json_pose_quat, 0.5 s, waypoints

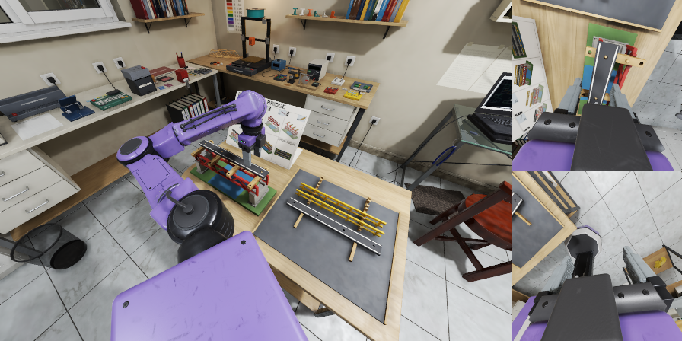R 397 -256 342, 0 0 -100, -1 -100 0, 94. L 304 504 201, 0 1 -100, -89 -46 -1, 54. Head 62 47. Camera 87 70 648, 32 60 -73, 88 -47 0
{"right": {"position": [0.397, -0.256, 0.342], "rotation": [0.001, -1.000, 0.005, 0.000], "gripper": 0.094}, "left": {"position": [0.304, 0.504, 0.201], "rotation": [0.003, -0.853, 0.522, 0.000], "gripper": 0.054}, "head": [1.083, 0.819]}

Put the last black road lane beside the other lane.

{"right": {"position": [0.397, -0.256, 0.343]}, "left": {"position": [0.409, 0.330, 0.146], "rotation": [0.002, -0.853, 0.522, -0.003]}, "head": [1.080, 0.819]}
